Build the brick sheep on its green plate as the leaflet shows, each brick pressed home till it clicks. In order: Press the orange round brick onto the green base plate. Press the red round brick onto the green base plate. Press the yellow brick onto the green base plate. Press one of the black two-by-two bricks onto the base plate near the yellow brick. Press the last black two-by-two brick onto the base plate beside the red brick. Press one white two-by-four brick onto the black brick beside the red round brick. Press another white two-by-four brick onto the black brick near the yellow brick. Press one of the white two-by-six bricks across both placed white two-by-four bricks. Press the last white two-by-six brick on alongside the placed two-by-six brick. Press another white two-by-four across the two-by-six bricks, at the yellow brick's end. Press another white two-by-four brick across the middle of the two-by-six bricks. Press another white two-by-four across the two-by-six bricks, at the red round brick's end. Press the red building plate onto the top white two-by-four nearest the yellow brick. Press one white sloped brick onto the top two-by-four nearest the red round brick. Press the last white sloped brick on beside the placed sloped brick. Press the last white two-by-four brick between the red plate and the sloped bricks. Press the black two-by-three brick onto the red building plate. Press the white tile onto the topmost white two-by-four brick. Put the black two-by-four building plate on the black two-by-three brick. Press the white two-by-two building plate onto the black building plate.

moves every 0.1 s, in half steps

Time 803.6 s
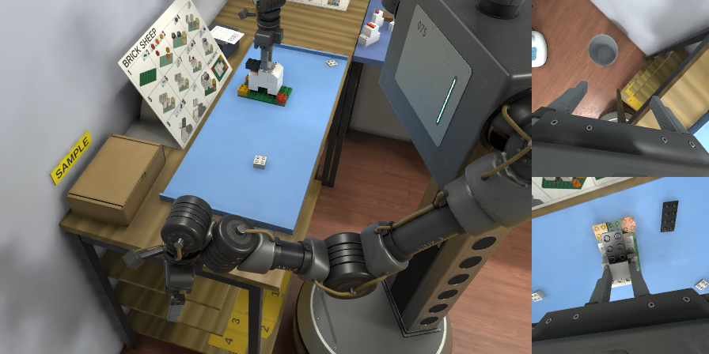C548 R508702547500600500530500595031e555611578 L460706356476597495481500598110e545682358

R500504504
R500506504
R499510502
R499512497
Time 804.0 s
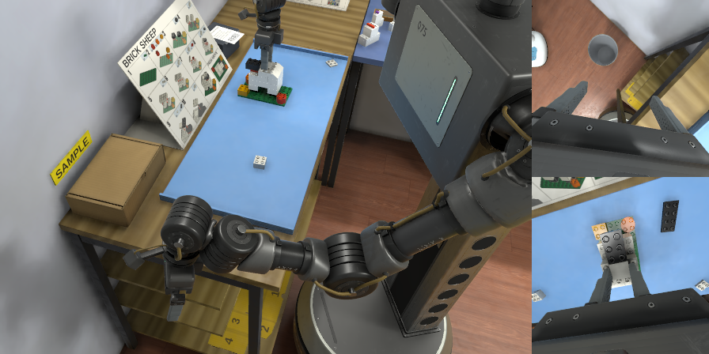C548 R508702548500600500530500595031e555611578 L460706356476597495481500598110e545682358

R499518497
R501522498
R500524500
hold
hold
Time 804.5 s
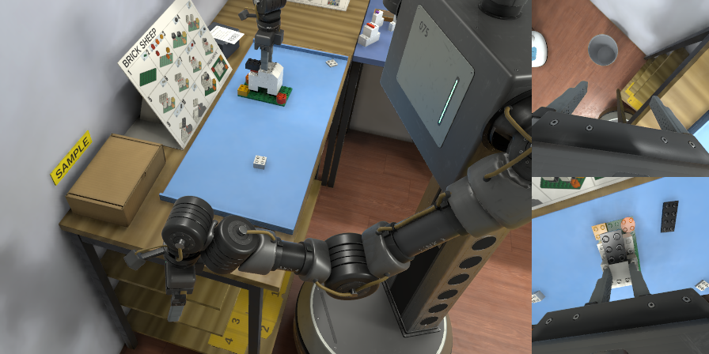C548 R508702547500600501530500595031e554611577 L461706356476597495481500598110e545682358

R500516500
R500506500
R500502500
R500500500500498500512
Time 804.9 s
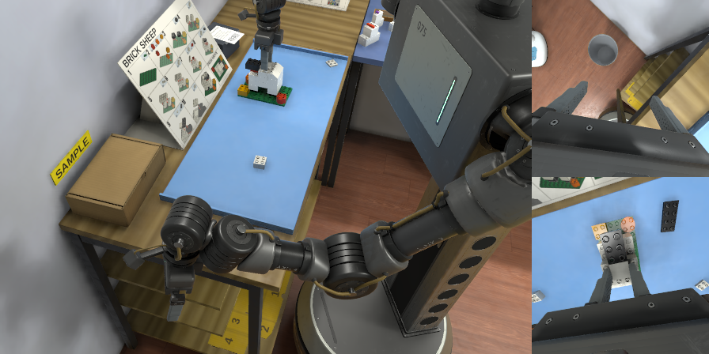C548 R508702547500600500530500595031e555611578 L460706356476597495481500598110e545682358

R500498500
hold
hold
hold
R501492498
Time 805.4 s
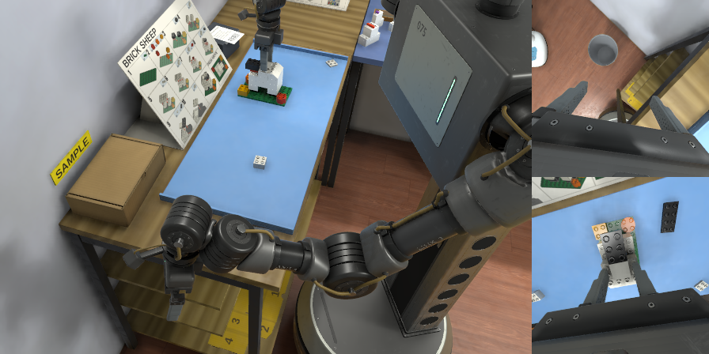C548 R508702548500600500529500596043e555611578 L460706356476597495481500598110e545682358

R501486498
R501486498
hold
R500496500
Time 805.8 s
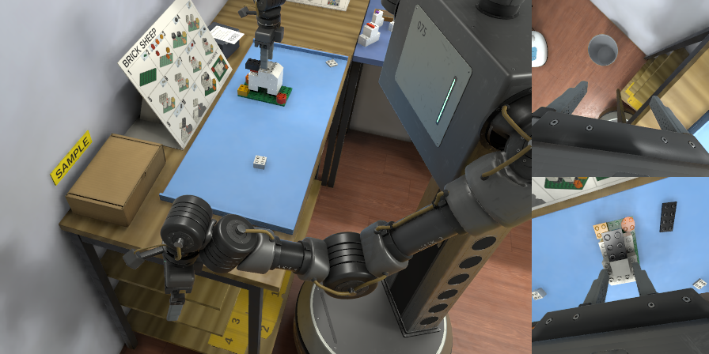C548 R508700547500600500529500596043e555611578 L460706356476597495481500598110e545682358

hold
R500500500500500500460
R500500500500500500460
R500500500500500500460
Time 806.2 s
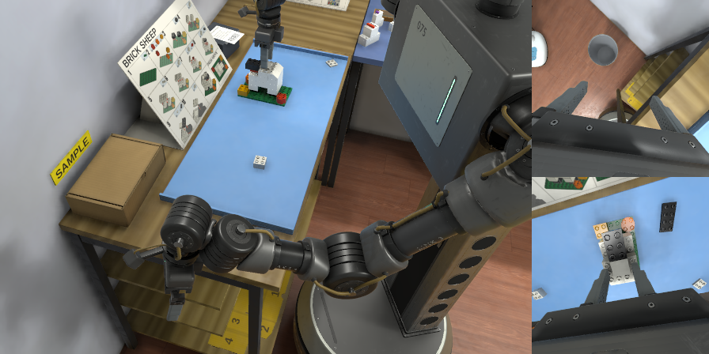C548 R508700547500600500529500596033e555611578 L460706356476597495481500598110e545682358

R500500500500500500467
hold
hold
R501502498
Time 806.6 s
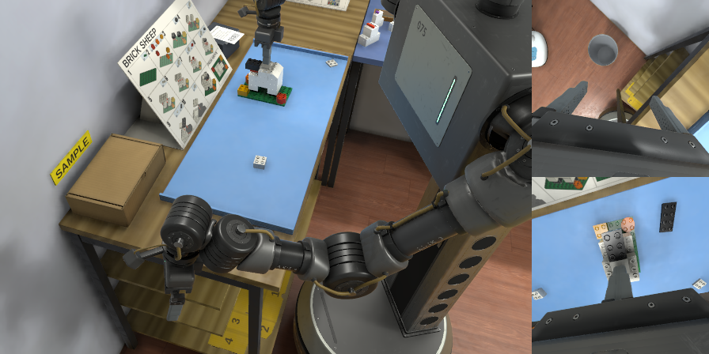C548 R508700547500600500529500596000e555611578 L460706356476597495481500598110e545682358

R501508498
R500512500
R500514500
R500516500
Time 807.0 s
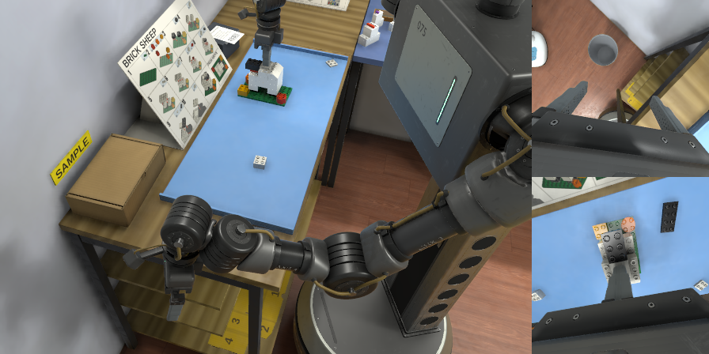C548 R508702547500600500529500596000e555611578 L460706356476597495481500598110e545682358

R500522500
R500526500
hold
hold
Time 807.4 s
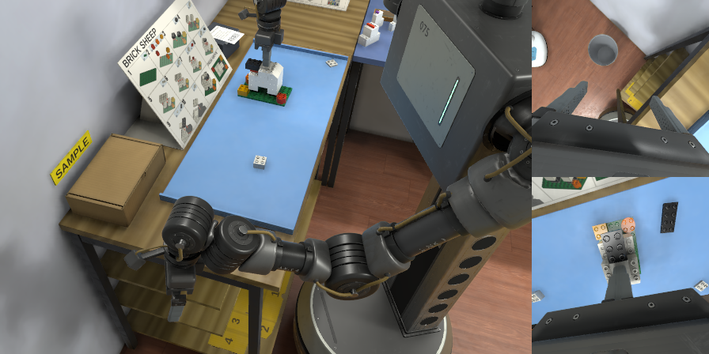C548 R508702547499600501529499596000e554611577 L461706356476597495481500598110e545682358

R500512500
R500498500
R500484500
R500470504
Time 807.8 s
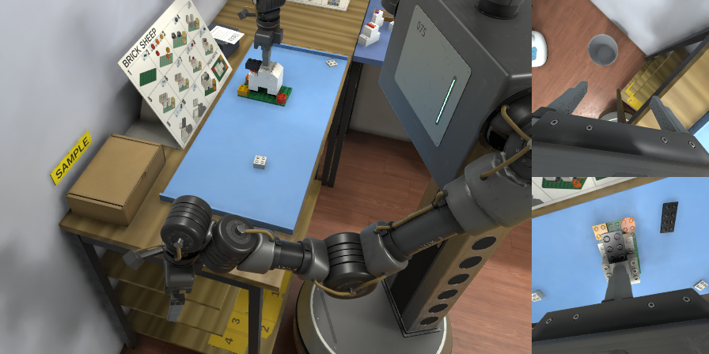C548 R507701548500600500529500596000e555611578 L460706356476597495481501598110e545682358

R500466520499504502500
R498474541500506500500
R493494572500506500500
R488516592500508500540
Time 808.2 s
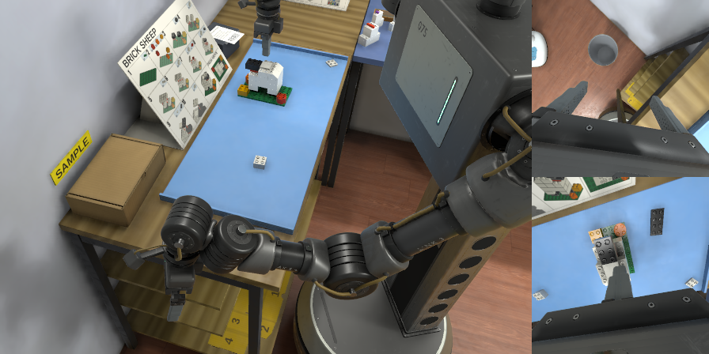C548 R507696555500600500532500595000e559611579 L460706356476597495481500598110e545682358

R489536594500508500540
R491548584500508500540
R493562581502508501540
R491572580502510501532
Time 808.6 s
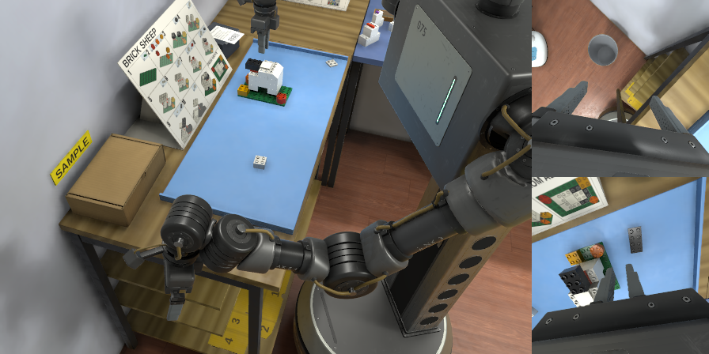C548 R505705573500600499538500593028e560612579 L460706356476597495481500598110e545682358

R493576567502508501500
R494572550500506500500
R497556525
R498536508
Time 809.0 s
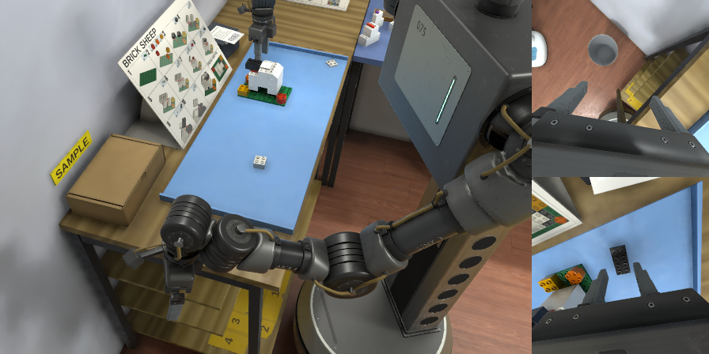C548 R504719583500600499541500591045e553614577 L460706356476597495481500598110e545682358

R500516500
R501506498
hold
hold
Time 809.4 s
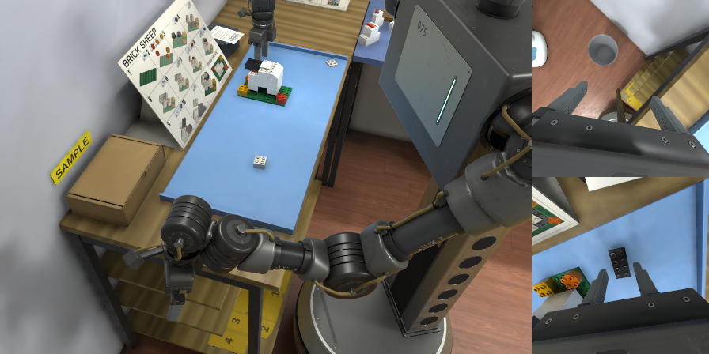C548 R504721583500600500541500591045e552615577 L460706356476597495481500598110e545682358

hold
R501506498
R502516496
R502526496
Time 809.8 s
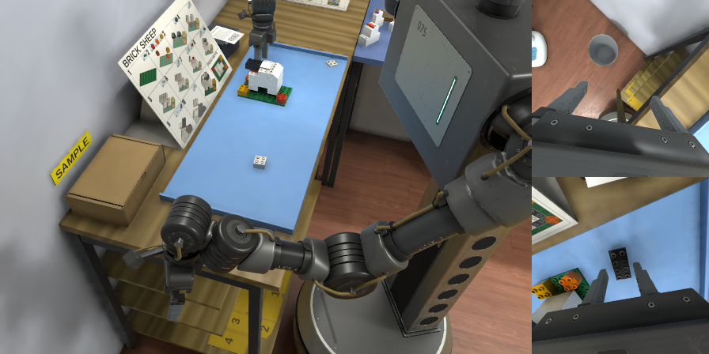C548 R504723583500600500541500591045e552615576 L460706356476597495481500598110e545682358

R501530498
R500524500
R500516500
R500508500
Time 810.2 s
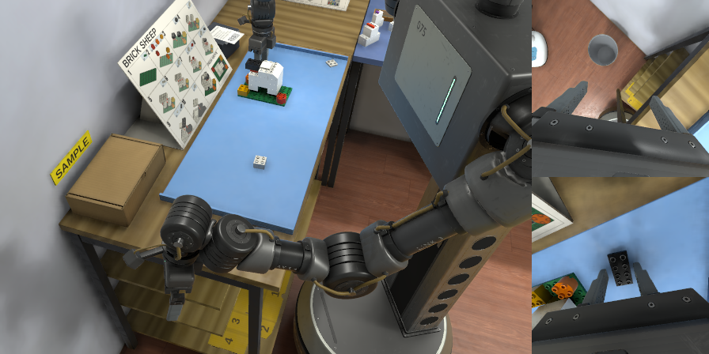C548 R504728583500600500541500591045e549617576 L460706356476597495481500598110e545682358

hold
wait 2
R500500500500500500460
R500500500500500500460
R500500500500500500460
